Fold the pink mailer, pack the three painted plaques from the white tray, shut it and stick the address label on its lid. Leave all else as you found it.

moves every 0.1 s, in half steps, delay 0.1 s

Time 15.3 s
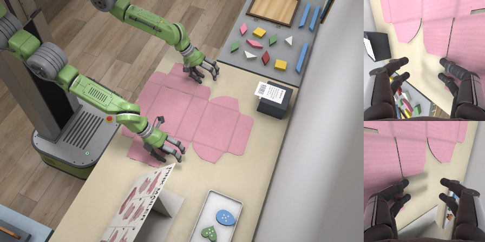C557 R502783394557579478573439471064t518461646i518541647m482541647r482460646e402704438 L540783490557579477426561529064t518539647i518459647m482459647r482540647e436713533

R424512532514504533500r500496500 L437510525514504533500t500504500
R431512528514502531500r500496501 L441510525512502532500t500504500
R439512526512502528500r500496501e493500504 L448510522512502528500
R452510520509502522500t500496501 L461510515508502521500t500504500
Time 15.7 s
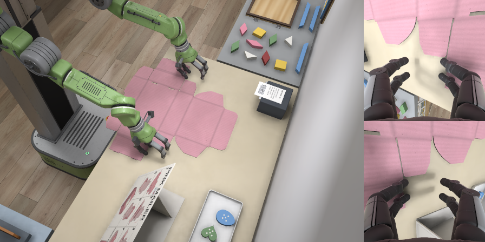C557 R486785400537591484584459464065t518460646i518541647m482541647r482459646e397701440 L526785495537592485415540535065t518540646i518459647m482459647r482541646e434711534

R465508515505502515500 L472508512505502513500
R479506508 L484506508504502507500
R491506504502500504500 Lt500504501
Rr500496500
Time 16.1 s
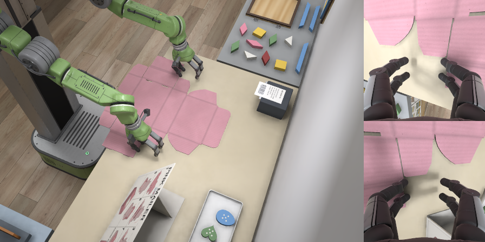C557 R481785402529595487587468462065t518459647i518541647m482541647r482459647e396701441 L522786497529595487413531538065t518541646i518459647m482459647r482540646e434710534

hold
R496502504503500501500t500493500i500503500m500503500r500493500 L491500500
R497484517516498501500t500487499i500508500m500508500r500486499 L466474495
R501466533533494499500t500486499r500485499 L436446488
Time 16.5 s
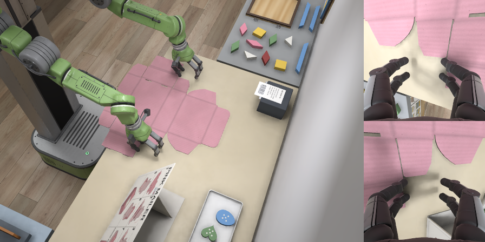C557 R481785403528595490587470462070t518456647i518542647m482542647r482457647e396701441 L520785497528595488413531538067t518542647i518459647m482459647r482542647e433710534

R506464546544492498500t500494499r500493499e513488478 L412446481t500499500r500499500
R504474556548492498500t500502500r500502500e522496473 L396464476500498500500t500497500r500498500
R507486559551492499500t500505500r500505500e528500470 L393480473500498500500
R509494558551492499500e533502468 L394488473
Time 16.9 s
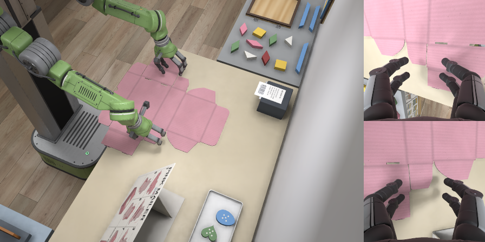C557 R482779415529593522589482459084t518448646i518548647m482548647r482448646e398699437 L500775493529595488413532537067t518542647i518459647m482459647r482542647e418710538

R510500560551492499500e537506466 L392494472e435494531
R510504560549492500500e539506467 L393496471498500501500e468486516
R508516561538494499500 L393498469
R506526557526496498500 L391498465497500499500
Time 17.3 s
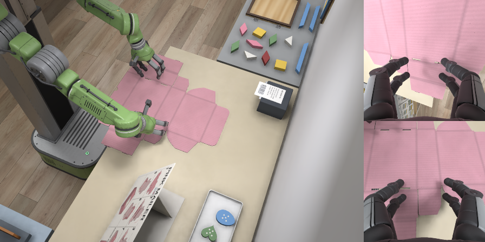C557 R484780429526580555592497460082t518451646i518549647m482548647r482450646e405700431 L477775486529595488413531537066t518542647i518459647m482459647r482541647e403710545

R503526537 L393500462
R500522513 L398506457
R499518503502500499500 L405522454
R498516501 L420536457498500501500
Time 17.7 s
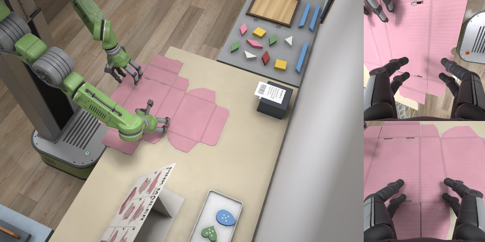C557 R485785435526574562592500461082t518451646i518549647m482547646r482449646e410701429 L452776477530594488413533537066t518542647i518459647m482459647r482541647e397708552

Rr500502501 L453526472
R495516503m500503501r500504502 L485508488
Rm500504501
Rm500505501r500505502
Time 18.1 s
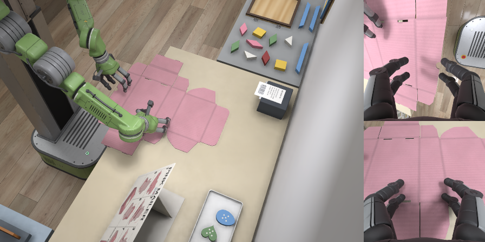C557 R486785435526574562592500461082t518451646i518549647m482546646r482448646e411700429 L446780473530594487413533537066t518542647i518459647m482459647r482541647e398709551

R491518504r500506501 L501504502
R487520513m500506501 L496520509
R483522520m500506500r500506501 L490536516
R486524521501500502500m500505500r500505501 L496544511
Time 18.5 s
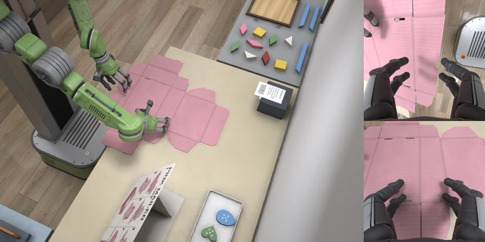C557 R485785435526574561592500461081t518451646i518549647m482549647r482451646e410701429 L445783475530595487413533537066t518541647i518459647m482459647r482541647e397710552

Rr500503502 L504542503
R492522515m500501501r500501502 L512526496500500500500
Rm500500501r500500502 L518512495
Rm500499501r500499502 L516504496
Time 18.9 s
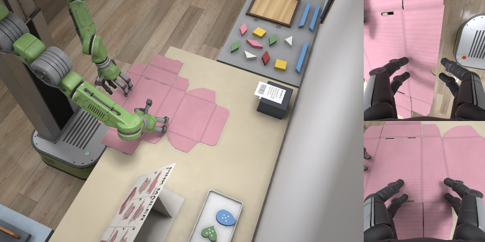C557 R484785436526575561592500461081t518451646i518549647m482553646r482455646e409701430 L446790475530594487413533537066t518541647i518459647m482459647r482541647e398712551

Rm500498501r500498502 L510500497
Rm500497501 L506494499
Rr500497502 L503488501
Rm500496501 L504476500501500502500
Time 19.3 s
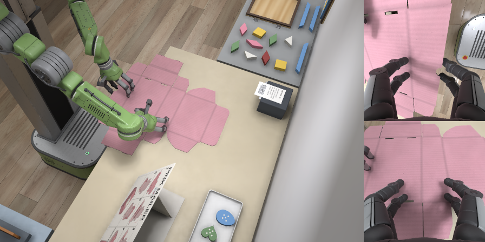C557 R484785436526575561592500461081t518451646i518549647m482552646r482454646e409701430 L448789474530595487413533537066t518542647i518459647m482459647r482541647e398712550

Rr500496502 L508466498t500499499
Rm500496501 L513460495
Rm500495501r500496502 L521458492501500502500t500499500i500502500m500502500
Rr500495502 L531456486500500504500t500494499i500507499m500507499r500492499
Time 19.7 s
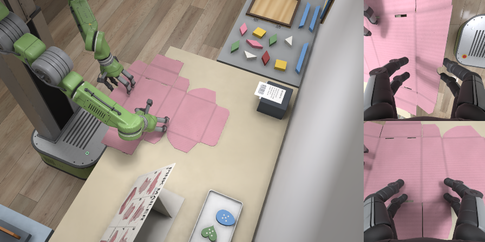C557 R484785436526575561592500461081t518451646i518549647m482551647r482453646e410701430 L450782474529595488413531537069t518545647i518460647m482460647r482544647e398710549

Rm500495501 L540456482500500504500t500489499i500513498m500513498r500485498
Rr500494502 L548462476t500483498i500518497m500518497r500478497
Rm500494501r500493502 L553470476501498502500t500488499i500511498m500511498r500484498
Rr500492501 L555478477499498498500t500490499i500507499m500507499r500487499
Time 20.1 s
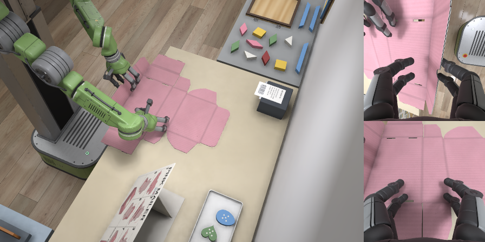C557 R484785436526575561592500461082t518451646i518549647m482551647r482454647e410701430 L458775470527596489412529538045t518535646i518474645m482474645r482534645e401709545

Rm500494501 L555486477496500493500t500494500i500503501m500503501r500492500
Rr500492500 L552494478494500487500i500500501m500500501r500495500
Rr500492500 L546504481494500483500t500498500i500498501m500498501r500497500
Rm500495500r500492500 L532508488495500487500i500497501m500497501r500499500
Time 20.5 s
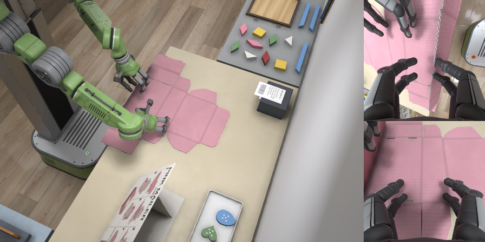C557 R485785436526575561592500461082t518451646i518549647m482549647r482453647e410701430 L469773465532594486414535536036t518530646i518477645m482477645r482529646e406709538

Rr500491500 L517508494496500491500t500500501i500497501m500497501
L508504498t500501501i500497501m500497501r500498500
hold
L491496504502500504500t500509500i500486501m500486501r500507500
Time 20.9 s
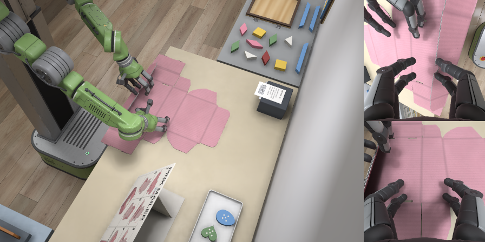C557 R485785436526575561592500461082t518451646i518549647m482549647r482452647e410701430 L472774464537591484416540536041t518531647i518474646m482474646r482532647e406710537

Rr500491500 L479492511504500509500t500509500r500507500
L473494513504500512500
Rr500490500 L471496514504500512500t500493500i500508500m500508500r500493500
L468500516505500511500
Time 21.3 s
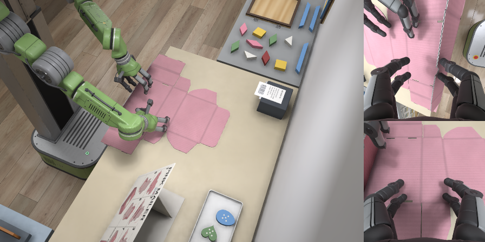C557 R485785436526575561592500461082t518451646i518549647m482549647r482452646e410701430 L468772466532594486413534536061t518539647i518462647m482462647r482538647e406709538

L467504514505500511500
L460504518
L451500523501500502500
L453484522
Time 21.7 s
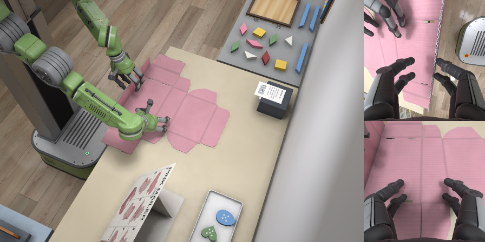C557 R485785436526575561592500461082t518451646i518549647m482548646r482451646e409701430 L460773469527596489412529537042t518531647i518472647m482472647r482530647e404708541

Rr500490501 L462470517t500510500i500487500m500487500r500510500
Rm500496501 L479480511500500500500t500504500i500493500m500493500r500504500
L493494504t500507500i500490500m500490500r500509500
Rr500489500 Lt500505500i500494500m500494500r500506500
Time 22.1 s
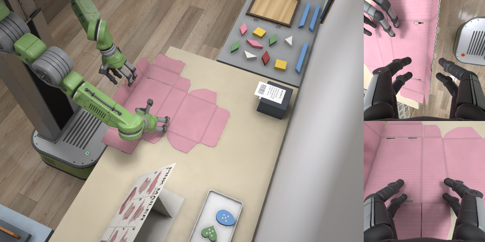C557 R485785436526575561592500461082t518451646i518549647m482549647r482452647e410701430 L453768472527596489412530537055t518536647i518465647m482465647r482535647e400706547

Rr500488500
Rm500497501
hold
Rm500497500 L499500503
L497500504
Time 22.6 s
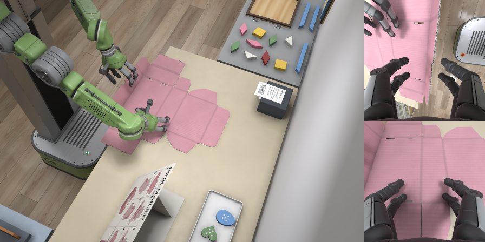C557 R485785436526575561592500461082t518451646i518549647m482548647r482452647e410701430 L453768472527596489412529537065t518541647i518460647m482460647r482540647e400706547

Rr500488500
Rm500498500
R485524514
hold
R487524513r500487499 L507510501500502500500
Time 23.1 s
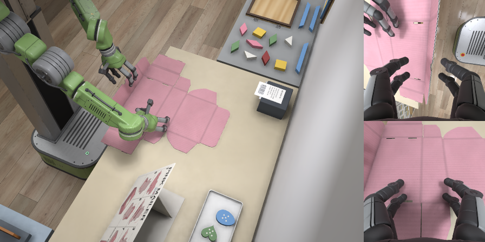C557 R485785436526575561592500461082t518451646i518549647m482549646r482452647e410701430 L453768472527596489412529537065t518541647i518460647m482460647r482540647e400706547

R488524513500504500500 L519532502500504500500
R489524514500506500500m500498501e483522511 L531534495500504500500
R488524513503504501500e487520509 L542514486
L550496479
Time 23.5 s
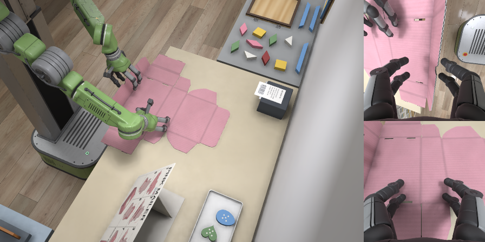C557 R485785436528575560591500459082t518451646i518549647m482548646r482449646e409702431 L459774471526596489413529540066t518541647i518460647m482460647r482541647e402709543

Rm500499501 L551490477498500496500
Rr500491501 L547494478495500489500t500499500
Rm500500501r500492501 L545502482493500486500
Rr500493501 L540510482493500486500
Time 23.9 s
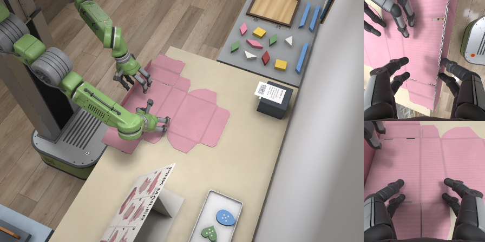C557 R485785436528574561591499459081t518451646i518549647m482547647r482448646e408702431 L469773467531594486414534539067t518543647i518460647m482460647r482542647e406709539

Rm500501501 L538520483493500486500t500497500
Rr500493500 L531522486495500489500r500497500
L521520492497500495500r500495500
Rr500493500 L513518495t501495499r500492500
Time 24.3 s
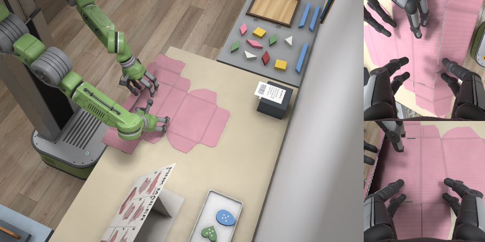C557 R485785436528574561591500459081t518451646i518549647m482549647r482450647e409702431 L475775463537591483417541538069t518544647i518460647m482460647r482547646e408711536

R492524511m500499500 Lr500490500
L506510499t501493500r500489501
L497500504r500488501
Rm500498500 L484490508500500500500t500493500r500487501
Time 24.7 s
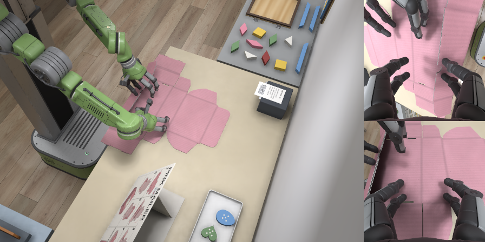C557 R485785436528574561591500459081t518451646i518549647m482550647r482451646e409702431 L475776464537592484417540538067t519543646i518460647m482460647r482546646e408711536

L471482514502500508500r500488501
Rr500494501 L460484518505500515500r500492500
L453494522508500516500t500501500
Rr500495501 L447500524506500513500t500504500r500498500
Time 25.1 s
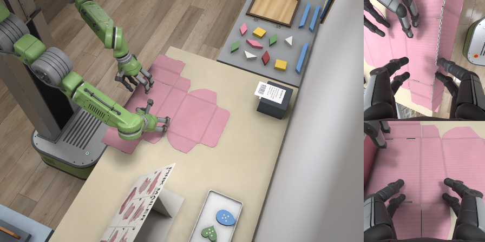C557 R485785436528574561591500459081t518451646i518549647m482548646r482449646e408702431 L468772467530594486414533539061t519537646i518460647m482460647r482535647e406709538

Rr500496501 L446502525r500501500
Rm500501501 L450492525r500502500
L457476522500500500500r500505500
Rr500497501 L471474514r500506500
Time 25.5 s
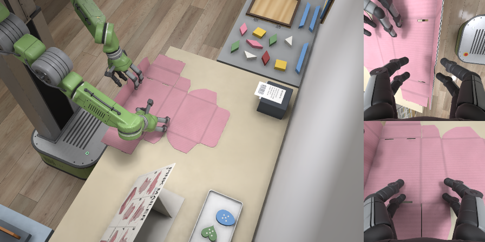C557 R485785436527574561591500459081t518451646i518549647m482549646r482449646e409702431 L456770472527596488413530539065t519540646i518460647m482460647r482536647e400707546

Rm500501501 L487488506
hold
Rr500497501
L500500500
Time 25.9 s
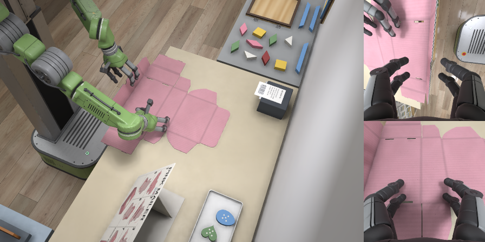C557 R485785436528574561591500459081t518451646i518549647m482549647r482450647e409702431 L454768473527596488413529540065t519540646i518460647m482460647r482540647e400707547

R476512501e475522508 L506488508
R450492485e445530512 L520470517499500503500e499498503
R429480466 L528454524
R423474454m500498500r500501499 L529450526499500503500
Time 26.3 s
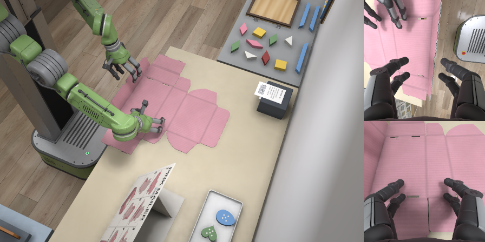C557 R479784434527575561591501459081t518451646i518549647m482551647r482448648e403706432 L458764475525596487413528539065t519540646i518460647m482460647r482540647e399706548

R416484448r500503499 L532454524497502504500
R416494448r500503499 L540458522496502506500
R420504448 L547460521496500506500e520498481
R423514449 L548462520496500506500e525502478
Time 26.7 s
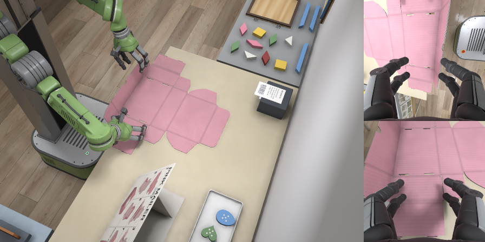C557 R461781422528574561591500458081t518451646i518549647m482549647r482450647e390708432 L466754480522596485412526540065t519540646i518460647m482460647r482540647e400704547

R440520461 L552464519496502506500e531500478
R469524482 L551466517497502508500e537492475
R490520498e505500493 L551468517497500508500e542488477
R496514502 L555468515496500506500
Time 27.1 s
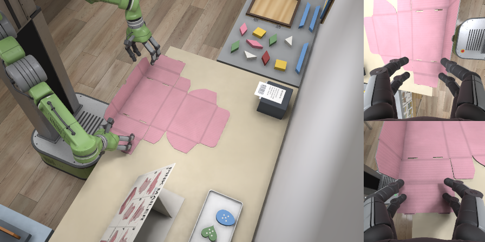C557 R452785415528574561591500459081t518451646i518549647m482548647r482450646e385710430 L477746484516597482411522540065t519540646i518460647m482460647r482540647e407703542

R495514503497500499500m500501500 L557472511495502507500
R493514504496500493500 L558472509495502507500
R491510504493498486500r500501501 L558472504496500506500
R487508506487498475500m500502500 L557474503496500506500
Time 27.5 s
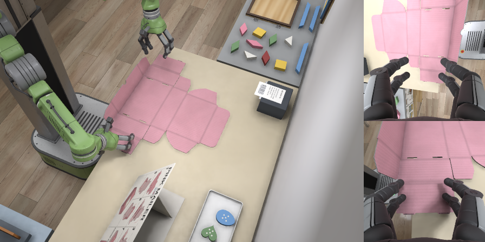C557 R451785416531574560591496458081t518451646i518549647m482548647r482450645e385709430 L490740487510597478410518540065t519540646i518460647m482460647r482540647e417699538

R485506505485500465500r500502502 L559478502496502506500
R481504507482500460500 L558478500496502506500
R481506507480498456500m500502500 L559480497496500506500
R484506508479498454500 L562482494496500506500
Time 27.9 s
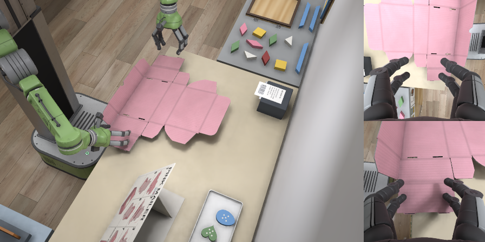C557 R449783416548571551587470460081t518451646i518549647m482549646r482451646e375714440 L502735487504597475410514541065t519540646i518460647m482460647r482540647e431693534

R486506507480500456500m500501500r500501501 L563486486496502504500
R489508505484500459500 L562492480497500504500
R493508504486498467500 L560498477499500503500
R496508502490500476500r500500501 L559500475498500501500
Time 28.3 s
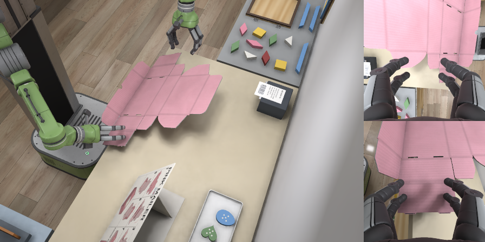C557 R446782418567560543574441466081t518451646i518549647m482551646r482452646e365718450 L516732484499596473409510541065t519540646i518460647m482460647r482540647e445686530

R500508500494500483500m500499500 L551508477498500501500
Rr500499501 L536520482502500504500
L529532486503498505500
Rm500498501 L531538482503498505500
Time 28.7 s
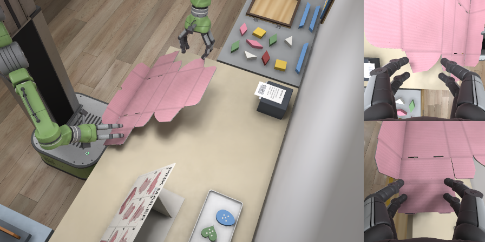C557 R445782418572556541569434469081t518451646i518549647m482551646r482452646e363719454 L526736480494596474409506541065t519541646i518460647m482460647r482541647e459680525

Rr500498501 L529532486504500504500
Rm500497501 L513516491503500501500
L503506496
Rr500498501
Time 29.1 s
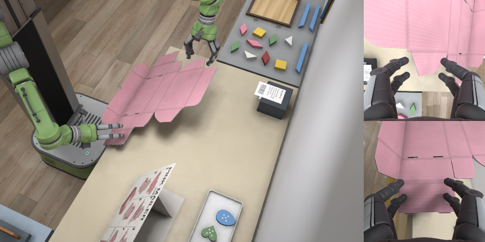C557 R445782418572556541569435469081t518451646i518549647m482550647r482452646e363719454 L530740478492597475409503541065t519541646i518460647m482460647r482541647e464678522

hold
Rm500497500r500497501
L501502497
L502502495
Rm500497500 L502502495
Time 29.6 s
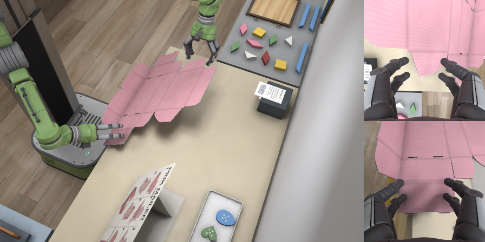C557 R445782418572556541569434469081t518451646i518549647m482550646r482452646e363719453 L529740478493597475409504541065t519541646i518460647m482460647r482541647e463678522

hold
Rm500496500 L501502497
Rm500496501
Rr500497501
L506508495502500504500
L511518495503500505500
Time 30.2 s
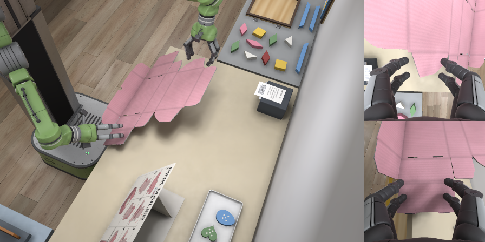C557 R445782418572556541569434469081t518451646i518549647m482550647r482451646e363719453 L530740478493597475409504541065t519541646i518460647m482460647r482541647e463678522

L504520498502500504500
L488522504501500502500
L479520508
Rm500496500 L477516507
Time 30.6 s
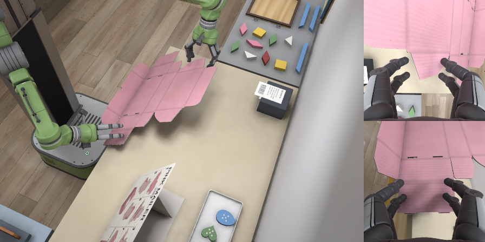C557 R445782418572556541569435469081t518451646i518549647m482549647r482451646e363719453 L530744478490597477409500541065t519541646i518460647m482460647r482541647e465678521

R505510497500500500500 L475504508e474528511
R508510498502500504500r500497501 L470488511
R513510495507500514500 L471484513499500498500i500500499
R517514494513498525500 L472490512497500495500
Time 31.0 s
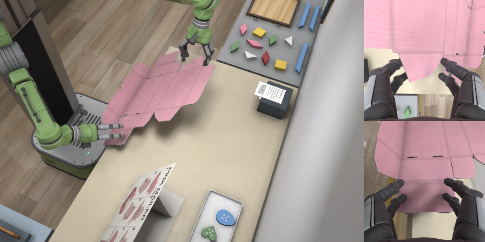C557 R446782418571557541570436468081t518451646i518549647m482549647r482451646e363719453 L524745480490597476409501541066t519541646i518459647m482460647r482541647e459683524

R521518492519498538500 L481508507497500495500
R522522491523500549500 L490528503497500495500i500501500
R523526493524502553500 L494540501496502493500
R521530494524502553500r500499502 L491542500496502493500
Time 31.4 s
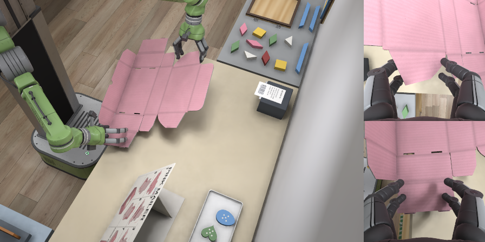C557 R449783416549571551586468461082t518451646i518549647m482546646r482449646e375713439 L519746482496596473409508541069t519541646i518456646m482460647r482541647e450691528

R514532497520500544500m500501500 L486534503496500491500i500505500
R505530502515500530500m500504500r500503502 L479522506496500488500i500507500
R498528505508502516500m500506501r500506502 L453498517496502488500
R493524508504502504500m500508501r500507502 L423476530496502491500i500507501
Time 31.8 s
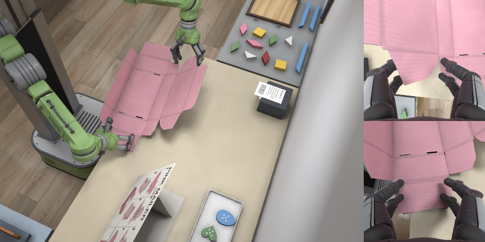C557 R452785415528575560591498460082t518451646i518549647m482542646r482445646e386709429 L517752484502596471410514540068t519541646i518456646m482460647r482541647e444697530

Rm500510502r500509502 L405472539500502500500
Rm500511502r500510502 L402478540505502511500
Rm500510501r500509501 L405492539511500521500
Rm500510500r500509501 L409504537514500531500
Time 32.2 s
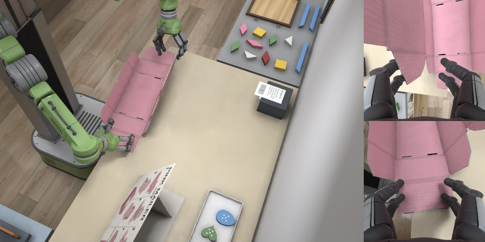C557 R451785415527574561591500459082t518451646i518549647m482545647r482448647e387708428 L495746493502596471410514540065t519541646i518460647m482460647r482541647e423699539

Rm500510500r500509501 L412518535514502533500e474492511
Rm500511500 L417528535514502533500e478506509
Rm500512500r500510501 L421540533514502533500i500503499e481510507
Rr500510501 L429550532514502533500i500502499e487506505
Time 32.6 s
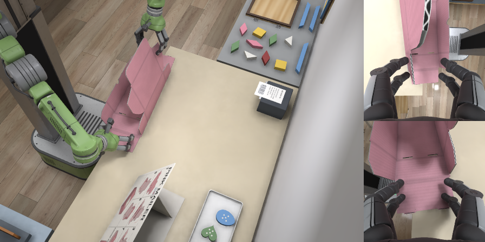C557 R451785415527575561591500459082t518451646i518549647m482546647r482448647e387708428 L478749501483596479409493541064t519541646i518460647m482460647r482541647e417699541

Rm500512500r500511501 L445552523512500528500
Rm500513500 L464544514510500520500m500500499
Rr500511501 L483526506506502513500i500498500
Rm500513500 Li500497500
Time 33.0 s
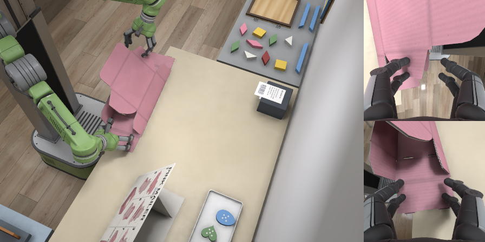C557 R451785415527575561591500459082t518451646i518549647m482547647r482449646e387708428 L464760507465593488413472540062t519541646i518462646m482459647r482541647e415701542

Rm500514499r500512501
L503502496
L503502496t500502500i500498500m500499500r500502500
Rm500514499r500512501 L516488492497498495500t500507500i500492500m500493500r500507500
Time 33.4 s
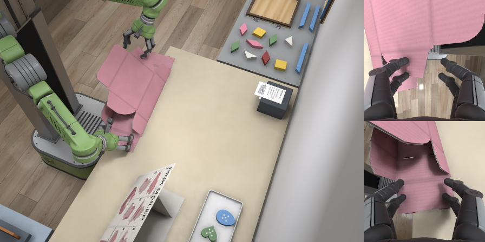C557 R451785415527575561591500459082t518451646i518549647m482548646r482450646e387708428 L463760507463592488413471540065t519541646i518460646m482458646r482541647e415700542

Rm500515499 L534470483495498487500t500513500i500487500m500486500r500513500
Rr500512501 L552456474491498478500t500516501i500483501m500479500r500516500
L566450467488498472500t500517500i500482500m500475498r500518499
Rr500512501 L578456463486496469500t500517500i500481499m500479498r500518499
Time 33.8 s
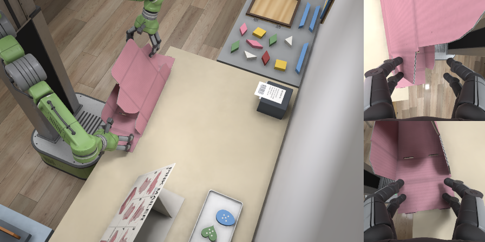C557 R451785415527575561591500459082t518451646i518549647m482548646r482450646e387708429 L472752504476595482410485540096t519556647i518444647m482441647r482555647e416700542

Rm500515500r500512502 L584470462486496467500t500517499i500478497m500486499r500518499
Rr500513502 L589488464485496465500t500517496i500475493m500489497r500518496
L594502464487494466500t500514493i500480490m500488493r500517492
Rm500515499 L596516468493492477500t500515491i500487490m500485490r500517489
